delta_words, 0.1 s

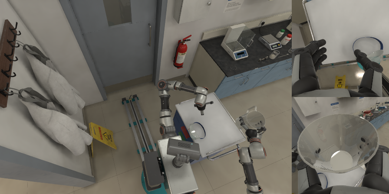R 730 1015 434, 28 23 93, 95 7 -31, 108, tips 0 -65 145, 23 61 147, 0 61 147, -23 59 147. L 490 1225 648, 34 92 18, 4 18 -98, 74, tips 0 47 145, 23 -45 147, 0 -45 147, -23 -45 146. Base. Camera 2361, 0 85 53, 100 0 0

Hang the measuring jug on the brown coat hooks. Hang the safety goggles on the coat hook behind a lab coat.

R right 0 tipaway 0 close 15t500524503i500489502m500487502r500485501 L left 10 down 14 near 19 tipnear 2 cw 9 tipleft 2 open 1t500501500i500499500m500500500r500500500 B500500500
